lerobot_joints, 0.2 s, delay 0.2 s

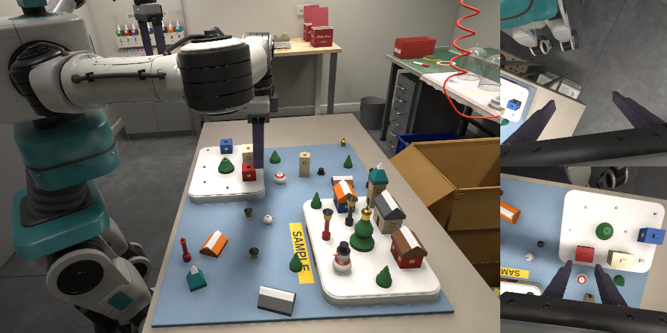R joints 100 60 -102 110 -84 85 -97, 419 -276 90, -3 3 -100, 55 84 0, 51. L joints 131 54 -105 114 -61 97 -121, 373 235 264, 0 0 -100, 0 100 0, 128. Torso joints 374. Base. Camera 42 -856 473, 45 74 -51, 83 -55 -6
{"right_j1.pos": 99.6, "right_j2.pos": 59.8, "right_j3.pos": -101.8, "right_j4.pos": 110.5, "right_j5.pos": -84.2, "right_j6.pos": 85.2, "right_j7.pos": -97.1, "right_grip.pos": 40, "left_j1.pos": 130.6, "left_j2.pos": 53.6, "left_j3.pos": -104.9, "left_j4.pos": 113.7, "left_j5.pos": -61.1, "left_j6.pos": 97.4, "left_j7.pos": -121.2, "left_grip.pos": 100, "t1.pos": 373.6, "forward.pos": 0.0, "left.pos": 0.0, "turn_left.pos": 0.0}

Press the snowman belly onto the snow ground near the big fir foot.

{"right_j1.pos": 95.7, "right_j2.pos": 55.7, "right_j3.pos": -101.8, "right_j4.pos": 94.5, "right_j5.pos": -81.1, "right_j6.pos": 84.7, "right_j7.pos": -109.3, "right_grip.pos": 34, "left_j1.pos": 130.2, "left_j2.pos": 53.9, "left_j3.pos": -105.2, "left_j4.pos": 114.3, "left_j5.pos": -61.6, "left_j6.pos": 96.9, "left_j7.pos": -121.0, "left_grip.pos": 100, "t1.pos": 378.6, "forward.pos": 0.0, "left.pos": 0.0, "turn_left.pos": 0.0}
